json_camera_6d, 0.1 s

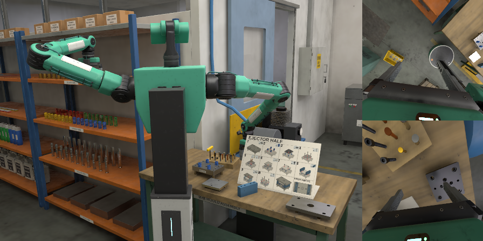R 440 239 2051, 3 98 21, 77 -16 62, 110. L -519 -238 1777, 4 98 21, 99 -2 -11, 110. Base. Camera 773, -4 -98 -22
{"right": {"position": [0.440, 0.239, 2.051], "rotation": [-0.637, -0.146, 0.757, 0.771, -0.156, 0.618], "gripper": 0.110}, "left": {"position": [-0.519, -0.238, 1.777], "rotation": [0.100, -0.216, 0.971, 0.994, -0.016, -0.106], "gripper": 0.110}, "base": [0.000, 0.000, 0.000]}

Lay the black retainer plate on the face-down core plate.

{"right": {"position": [0.484, 0.241, 2.075], "rotation": [-0.737, -0.126, 0.664, 0.675, -0.179, 0.716], "gripper": 0.110}, "left": {"position": [-0.519, -0.238, 1.777], "rotation": [0.100, -0.216, 0.971, 0.994, -0.016, -0.106], "gripper": 0.110}, "base": [0.000, 0.000, 0.000]}
